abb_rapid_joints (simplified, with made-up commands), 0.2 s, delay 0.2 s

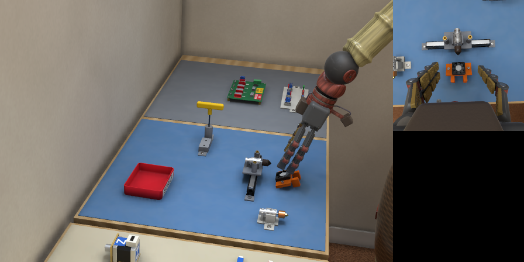R joints -33 -25 52 110 -18 23 34, 428 223 77, 35 9 -93, 25 -97 0, 94. Torso joints 133. Camera 54 1682 844, 36 -83 -43, -91 -42 4
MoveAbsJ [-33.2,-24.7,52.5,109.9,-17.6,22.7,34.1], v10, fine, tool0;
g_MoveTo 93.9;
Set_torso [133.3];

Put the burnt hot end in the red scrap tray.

MoveAbsJ [-34.8,-37.0,65.4,106.2,-40.5,17.3,56.7], v300, fine, tool0;
g_MoveTo 45.3;
